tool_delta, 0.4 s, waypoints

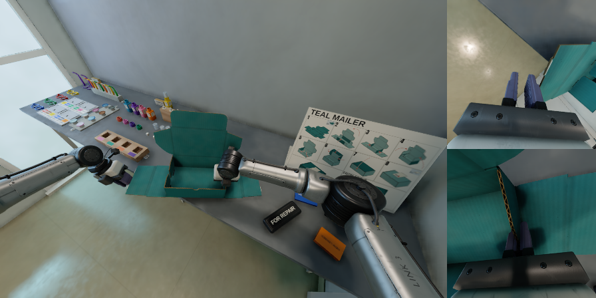R 2 561 347, -12 96 26, 99 12 3, 2. L -407 556 332, 37 93 0, 93 -37 3, 16. Head 0 47. Camera 1352, 0 73 68, 100 0 0

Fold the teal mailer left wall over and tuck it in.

R499501504501500500498 L499524491 E501500
